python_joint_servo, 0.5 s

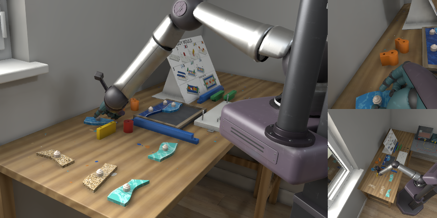R joints -25 77 15 69 65 -46 14, 711 301 41, 60 42 -69, 57 -82 0, 15, tips 15 26 124, 15 68 126, 6 43 74, -10 40 66, -21 39 60. Torso joints 760. Camera -468 627 522, 84 -42 -35, -43 -90 6
arm.servo_j([-0.433, 1.347, 0.257, 1.197, 1.128, -0.797, 0.253])
arm.gripper.move(0.015)
arm.move_thumb(0.015, 0.026, 0.124)
arm.move_index(0.015, 0.068, 0.126)
arm.move_middle(0.006, 0.043, 0.074)
arm.move_ring(-0.010, 0.040, 0.066)
arm.move_little(-0.021, 0.039, 0.060)
torso.move(0.760)

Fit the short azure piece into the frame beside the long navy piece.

arm.servo_j([-0.439, 1.400, 0.255, 1.128, 1.129, -0.787, 0.239])
arm.gripper.move(0.014)
arm.move_index(0.015, 0.068, 0.125)
arm.move_middle(0.006, 0.044, 0.074)
arm.move_ring(-0.010, 0.039, 0.065)
